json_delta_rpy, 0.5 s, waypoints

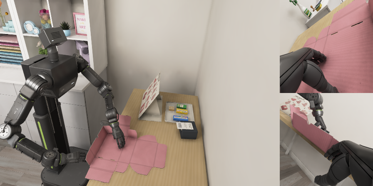R 378 -306 1, 31 45 -84, 77 40 50, 50, tips 13 8 105, 18 70 105, 4 71 105, -10 71 103, -23 73 92. L 536 -113 14, 5 3 -100, -71 70 -1, 81, tips 12 11 103, 18 -89 104, 4 -89 105, -10 -90 102, -23 -86 87. Base. Camera 944 -1017 979, -24 83 -50, 96 29 3

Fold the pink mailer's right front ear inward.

{"right": {"position": {"x": 76.0, "y": -14.3, "z": 21.1}, "rotation": {"roll": -0.6, "pitch": 11.4, "yaw": 5.8}, "thumb": {"thumb_x": 0.1, "thumb_y": -0.3, "thumb_z": 0.0}, "index": {"index_x": 0.1, "index_y": -0.4, "index_z": 0.1}, "middle": {"middle_x": 0.0, "middle_y": 0.2, "middle_z": 0.0}, "ring": {"ring_x": 0.0, "ring_y": -0.2, "ring_z": 0.0}, "little": {"little_x": 0.1, "little_y": -0.7, "little_z": 0.2}}, "left": {"position": {"x": -0.9, "y": 0.0, "z": -11.7}, "thumb": {"thumb_x": 1.1, "thumb_y": -0.5, "thumb_z": -0.2}, "index": {"index_x": -0.1, "index_y": -0.3, "index_z": 0.6}, "middle": {"middle_x": 0.1, "middle_y": -0.3, "middle_z": 0.2}, "ring": {"ring_x": 0.1, "ring_y": 0.0, "ring_z": -0.5}, "little": {"little_x": -0.5, "little_y": -2.5, "little_z": -1.6}}, "base": {"forward": -0.1, "left": 0.0, "turn_left": 0.0}}
